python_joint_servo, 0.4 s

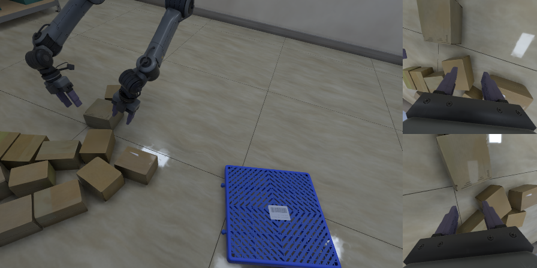R joints -17 -11 17 81 -34 -67 6, 251 -151 172, -6 35 -94, -10 93 35, 56. L joints -28 -10 2 88 -23 -56 20, 218 94 181, 6 -34 -94, -11 93 -35, 56. Torso joints 44. Base. Camera 728 643 835, -65 -23 -72, -43 90 9
right.servo_j([-0.296, -0.197, 0.291, 1.405, -0.600, -1.178, 0.101])
right.gripper.move(0.056)
left.servo_j([-0.488, -0.170, 0.032, 1.539, -0.406, -0.980, 0.353])
left.gripper.move(0.056)
torso.move(0.044)
base.move(0.000, 0.000, 0.000)

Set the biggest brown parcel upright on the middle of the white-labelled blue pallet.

right.servo_j([-0.230, -0.171, 0.582, 1.212, -0.985, -1.154, 0.091])
left.servo_j([-0.537, -0.155, -0.030, 1.388, -0.510, -0.696, 0.482])
torso.move(0.043)
